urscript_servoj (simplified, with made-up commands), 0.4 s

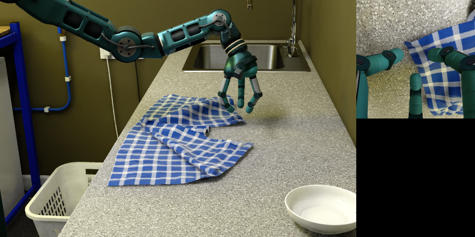R joints 33 52 56 -27 -78 -137, 555 -374 962, 0 0 -100, -21 98 0, 39, tips 0 -28 153, 24 14 152, -24 14 152. Torso joints 691. Camera -425 -1362 1432, 57 75 -34, 79 -62 -3
servoj([0.5833, 0.9125, 0.9746, -0.4789, -1.3666, -2.3948])
rq_move(187)
set_thumb([0.000, -0.028, 0.153])
set_index([0.024, 0.014, 0.152])
set_middle([-0.024, 0.014, 0.152])
set_torso([0.691])

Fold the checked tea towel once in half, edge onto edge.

servoj([0.5793, 0.8637, 0.9453, -0.4912, -1.2968, -2.3522])
rq_move(186)
set_index([0.025, 0.015, 0.152])
set_middle([-0.024, 0.014, 0.153])
